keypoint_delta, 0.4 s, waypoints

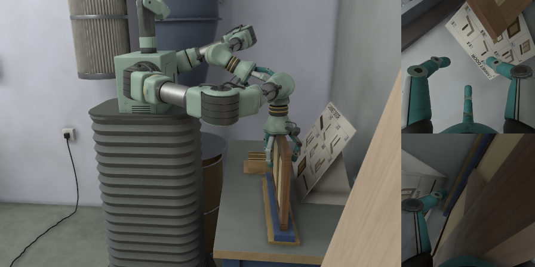R 246 419 1021, 3 100 -1, -99 3 13, 88, tips 0 -52 147, 45 26 147, -45 26 147. L 257 218 1219, 83 50 -24, -45 86 25, 76, tips 0 46 146, 39 -23 146, -40 -23 146. Base. Camera 600, -1 31 95, 100 2 0

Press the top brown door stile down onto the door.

R500527495487503501496496501i500500500m500500500 L503501497497504502501497500t500500500i500500500m500500500 B500500500
